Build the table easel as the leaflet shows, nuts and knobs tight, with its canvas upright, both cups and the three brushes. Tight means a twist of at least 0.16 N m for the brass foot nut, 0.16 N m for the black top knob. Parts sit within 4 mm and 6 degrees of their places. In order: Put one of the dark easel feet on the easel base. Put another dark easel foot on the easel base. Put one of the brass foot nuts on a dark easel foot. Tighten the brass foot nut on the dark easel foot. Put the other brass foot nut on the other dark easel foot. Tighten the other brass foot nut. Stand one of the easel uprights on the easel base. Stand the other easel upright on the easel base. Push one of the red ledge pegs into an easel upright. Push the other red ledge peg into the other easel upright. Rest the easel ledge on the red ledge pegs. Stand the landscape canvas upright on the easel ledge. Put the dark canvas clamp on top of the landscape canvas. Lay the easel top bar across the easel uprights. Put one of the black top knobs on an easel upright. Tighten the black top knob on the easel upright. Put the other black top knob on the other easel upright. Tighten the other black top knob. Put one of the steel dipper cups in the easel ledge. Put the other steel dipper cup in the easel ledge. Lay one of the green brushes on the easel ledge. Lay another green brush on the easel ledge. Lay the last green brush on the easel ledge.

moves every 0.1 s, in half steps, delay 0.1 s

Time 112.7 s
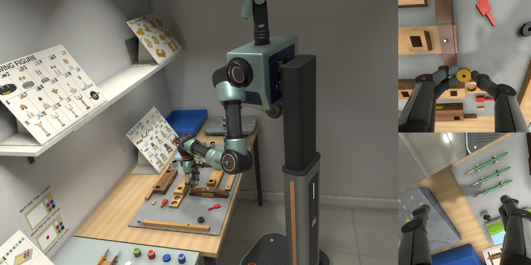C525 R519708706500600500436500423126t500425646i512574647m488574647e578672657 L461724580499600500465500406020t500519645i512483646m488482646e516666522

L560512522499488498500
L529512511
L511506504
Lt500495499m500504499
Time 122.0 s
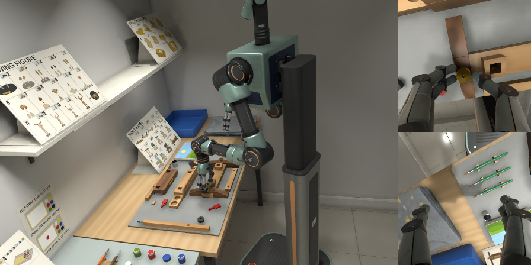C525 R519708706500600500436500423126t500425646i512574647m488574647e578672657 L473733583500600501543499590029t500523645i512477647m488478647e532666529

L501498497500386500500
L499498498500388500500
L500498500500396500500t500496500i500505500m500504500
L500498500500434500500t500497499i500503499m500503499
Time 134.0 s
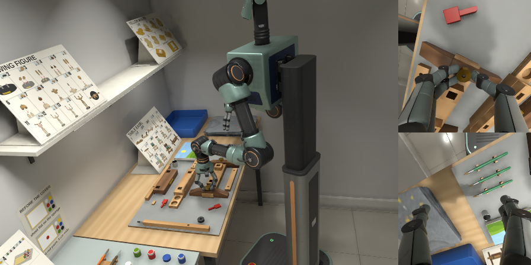C525 R519708706500600500436500423126t500425646i512574647m488574647e578672657 L473733582500600500400500499019t500519645i512482646m488483646e532666529

L502498499500568500500t500499500i500501500m500501500
L502498499t500501500i500499500m500499500
Lt500502500i500498500m500498500
L502498499500500500500t500504500i500496500m500496500
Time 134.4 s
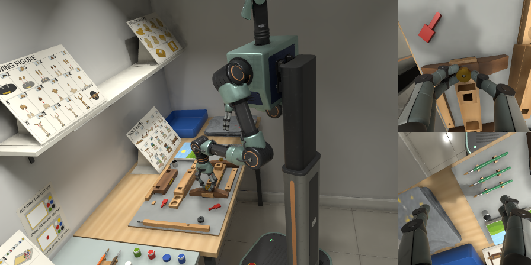C525 R519708706500600500436500423126t500425646i512574647m488574647e578672657 L473733583500600500412500548021t500520646i512482646m488482646e532666529

hold
Lm500498500
Lm500499500
Lm500499500
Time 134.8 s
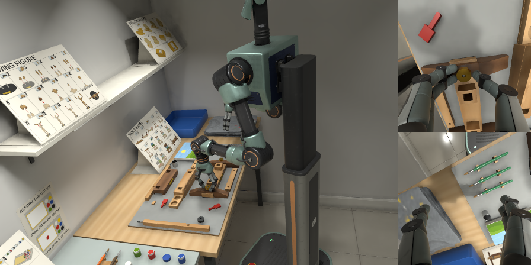C525 R519708706500600500436500423126t500425646i512574647m488574647e578672657 L473733583500600500412500548028t500523646i512478647m488478646e532666529

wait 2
L501498497500454500500
L501498497500408500500
L501498497500390500500i500499500
L503498497500388500500
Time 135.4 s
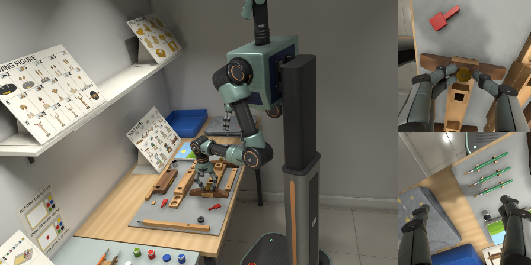C525 R519708706500600500436500423126t500425646i512574647m488574647e578672657 L473733582500600500400500508028t500523646i512478647m488478646e531666529

L503498497500386500500
L501498497500384500500
L502498499500386500500
L504498498500388500500
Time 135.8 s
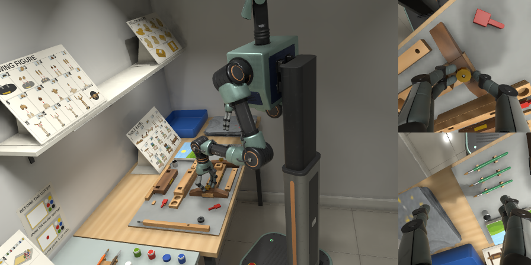C525 R519708706500600500436500423126t500425646i512574647m488574647e578672657 L473733582500600500434500425029t500523646i512477647m488478646e531666528

L504498498500386500500
L504498498500386500500
L502498499500388500500
L502498499500388500500
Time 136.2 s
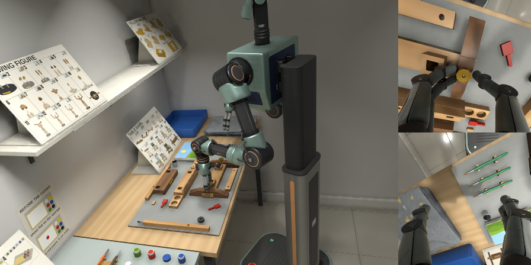C525 R519708706500600500436500423126t500425646i512574647m488574647e578672657 L473732582500600500501500400029t500523646i512477647m488478646e532666528

L502498499500386500500
L504500500500384500500
L504500500500386500500
L502498499500386500500
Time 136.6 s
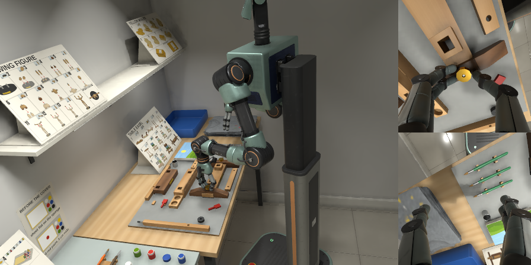C525 R519708706500600500436500423126t500425646i512574647m488574647e578672657 L474733582500600500580500440029t500523646i512477647m488478646e532666529

L502498499500386500500
L503498501501386502500
L503498501501388502500
L500498500500386500500
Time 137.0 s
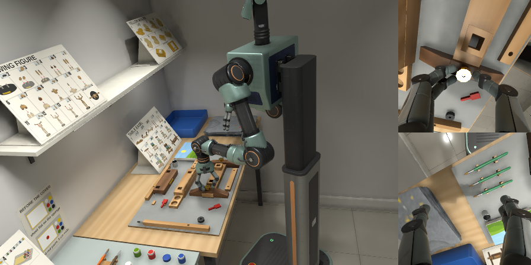C525 R519708706500600500436500423126t500425646i512574647m488574647e578672657 L474733582500600500600500508029t500523646i512477647m488478646e533666529

L500498500500386500500
L500500500500384500500
L502500499500386500500
L500498500500388500500
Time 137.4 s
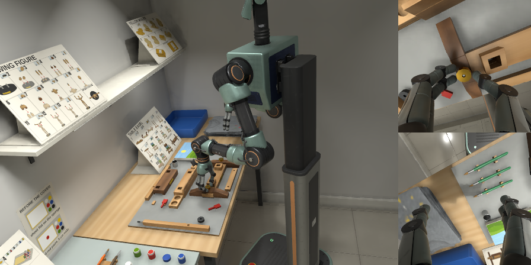C525 R519708706500600500436500423126t500425646i512574647m488574647e578672657 L473733583500600500561500579029t500523646i512477647m488478646e532666530

L500498500500386500500
L500498500500386500500
L501498497500386500500
L501498497500396500500t500495500i500504500m500503501
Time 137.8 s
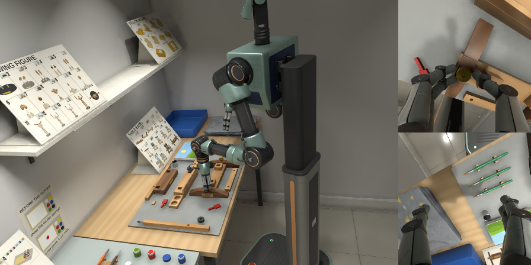C525 R519708706500600500436500423126t500425646i512574647m488574647e578672657 L473732583500600500482500598029t500523646i512477647m488478646e532666530

L501500497500434500500i500505500m500504501
L502500499501474502500t500496500i500505500m500504500
Lt500496498i500502499m500502499
Lt500499500i500502500m500502500
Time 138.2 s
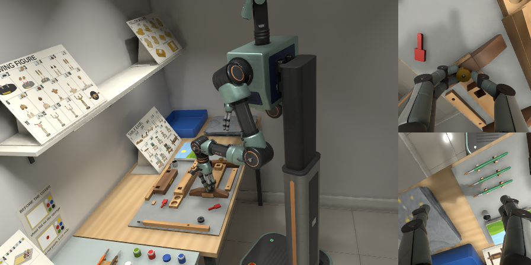C525 R519708706500600500436500423126t500425646i512574647m488574647e578672657 L473733583499600500445499583022t500520646i512481647m488481647e532666529

Lt500498500
Lt500497499m500502499
Lt500493498i500504499m500504499
Lt500494498
L502498499500508500500t500495498i500503499m500502499
L502498499499546498500t500496498i500502499m500501499
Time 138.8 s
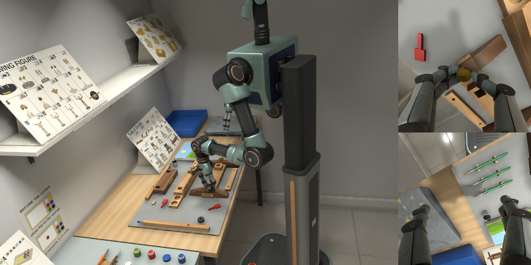C525 R519708706500600500436500423126t500425646i512574647m488574647e578672657 L473733583499600500446499584020t500519646i512482647m488483647e532666529

L502498499499588498500t500497499
L502498499500608500500
L504498498500612500500t500496499i500504499m500502500
L504498498500614500500t500495498m500503499
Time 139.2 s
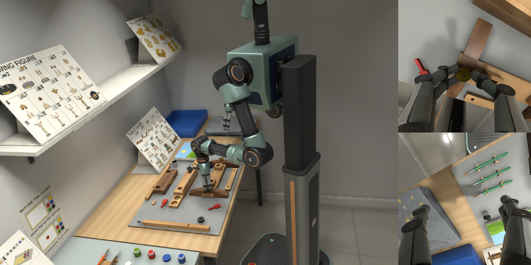C525 R519708706500600500436500423126t500425646i512574647m488574647e578672657 L473733583500600500504500600020t500519645i512482646m488482646e532666530

L504498498500614500500
L504498498500616500500t500495498
L501498497502616499500t500495499
L501498497502614499500
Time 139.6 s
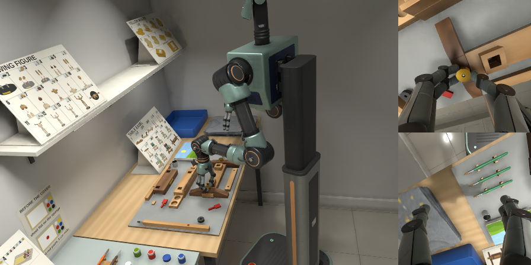C525 R519708706500600500436500423126t500425646i512574647m488574647e578672657 L474733583500600500583500555019t500518645i512482646m488483646e532666530

L501498497500612500500
L502498499500614500500
L502498499500612500500t500496499m500502500
L501498497502614499500t500497499i500503499
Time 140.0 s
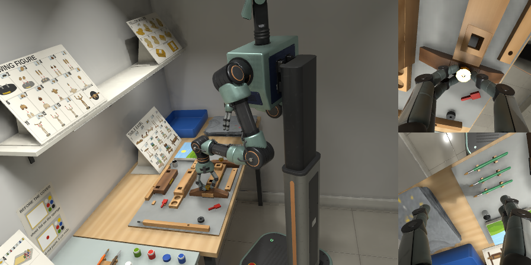C525 R519708706500600500436500423126t500425646i512574647m488574647e578672657 L474733582500600499599500487019t500518645i512482646m488483646e532666530

L501498497502614499500m500502500
L501498497500616500500t500498499i500502499
L500498500500614500500m500501500
L500498500500614500500
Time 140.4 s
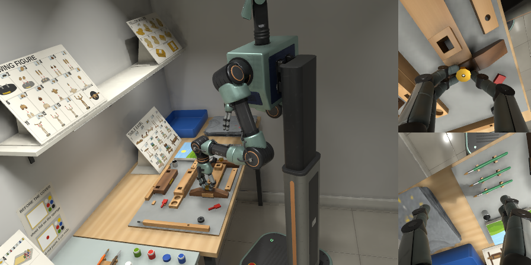C525 R519708706500600500436500423126t500425646i512574647m488574647e578672657 L473733582500600500558500418019t500519645i512482646m488482646e532666529

L502498499500616500500
L502498499500612500500
L500498500502614499500t500496499m500502499
L500498500502614499500
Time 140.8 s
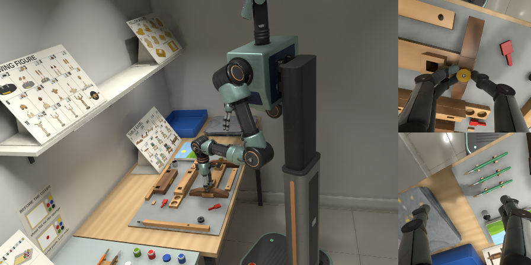C525 R519708706500600500436500423126t500425646i512574647m488574647e578672657 L473733582500600500468500405020t500519645i512482646m488482647e532666529

L500498500500614500500
L502498499500614500500
L503498501500616500500
L503498501500614500500
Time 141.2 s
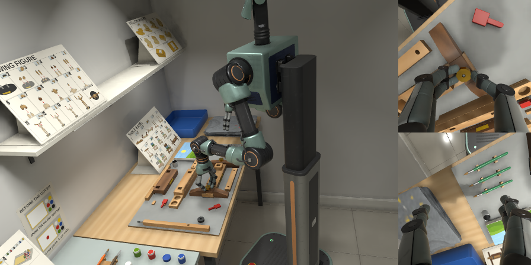C525 R519708706500600500436500423126t500425646i512574647m488574647e578672657 L473733582500600500409500459019t500519646i512482646m488482646e531666529

L503498501500612500500
L503498501500614500500
L503498501500606500500t500497499i500501500
L502498499500568500500t500499500m500501500
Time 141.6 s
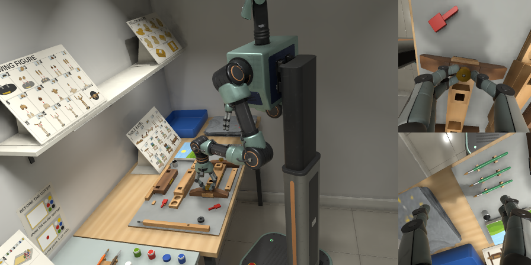C525 R519708706500600500436500423126t500425646i512574647m488574647e578672657 L473733583500600500404500530019t500519646i512482646m488482646e532666530

Lt500501500i500499500m500499500
L502498499500504500500t500502500i500498500m500498500
Lt500504500i500496500m500496500
hold
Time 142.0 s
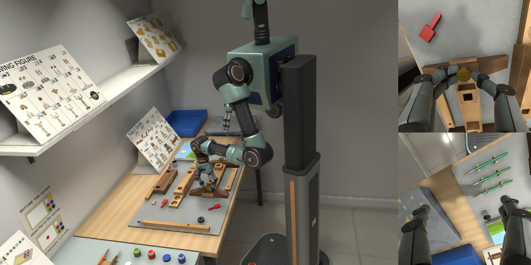C525 R519708706500600500436500423126t500425646i512574647m488574647e578672657 L473733583500600500412500548023t500520646i512481646m488481646e532666530

Lt500503500i500498500
Li500499500
Lm500499500
Li500499500
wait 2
L501498497500454500500
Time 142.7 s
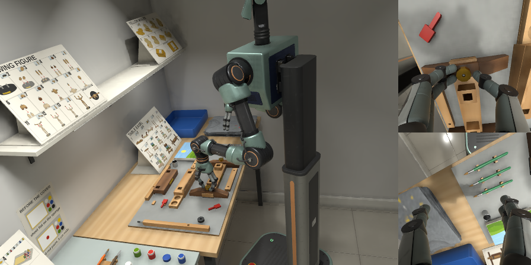C525 R519708706500600500436500423126t500425646i512574647m488574647e578672657 L473733583500600500412500548029t500524646i512478646m488478647e532666530

L503498497503408501500
L503498497501386502500
L503498497500386500500
L501498497500386500500
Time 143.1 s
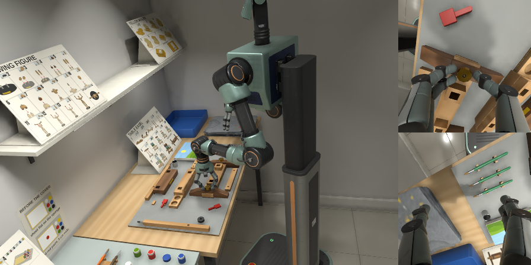C525 R519708706500600500436500423126t500425646i512574647m488574647e578672657 L473732582500600500403500476029t500524646i512477646m488477647e532666529

L501500497500388500500
L501500497500388500500
L502498499500386500500
L504498498500384500500
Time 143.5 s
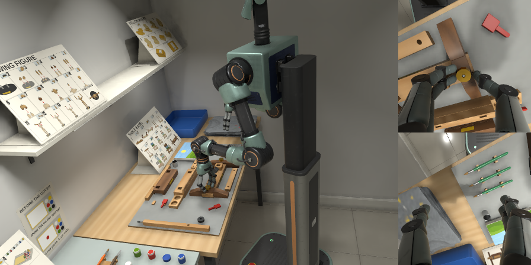C525 R519708706500600500436500423126t500425646i512574647m488574647e578672657 L473733582500600500451500413029t500524646i512477646m488477647e532666529

L504498498500388500500
L504498498500384500500
L502498499500384500500
L502498499500386500500
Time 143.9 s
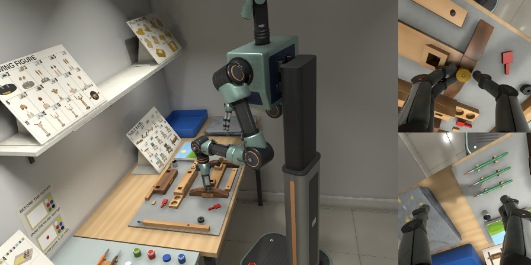C525 R519708706500600500436500423126t500425646i512574647m488574647e578672657 L473733582500600500531500405029t500524646i512477646m488477647e532666529

L502498499500386500500
L503498501500386500500
L503498501500388500500
L503500501500384500500
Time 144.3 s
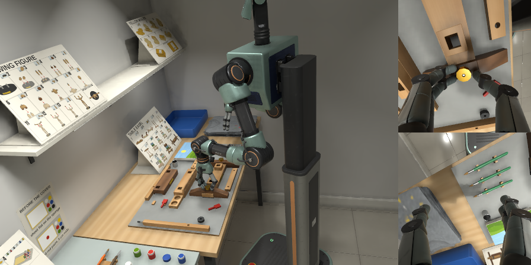C525 R519708706500600500436500423126t500425646i512574647m488574647e578672657 L473732582500600500586500449029t500524646i512477646m488477647e532666529

L502500499500386500500
L502498499501386502500
L502498499501388502500
L503498501500388500500
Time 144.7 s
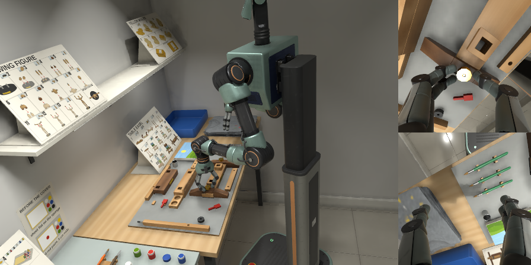C525 R519708706500600500436500423126t500425646i512574647m488574647e578672657 L473733582500600500592500539029t500524646i512477646m488477647e532666529

L503498501500386500500
L500498500500384500500
L500498500500386500500
L499498498500386500500
